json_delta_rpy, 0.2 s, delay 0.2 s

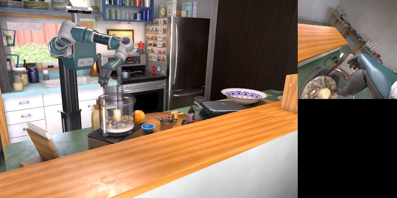R 675 -257 366, -1 -11 -99, 6 -99 11, 78, tips 14 1 125, 18 98 126, 4 89 126, -12 89 121, -28 91 109. Base. Camera 1497 -1021 612, -59 76 -27, 79 62 1

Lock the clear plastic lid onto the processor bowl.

{"arm": {"grip": 0.69, "thumb": {"thumb_x": 0.6, "thumb_y": -1.0, "thumb_z": 0.5}, "middle": {"middle_x": -0.3, "middle_y": 1.4, "middle_z": 0.5}}}
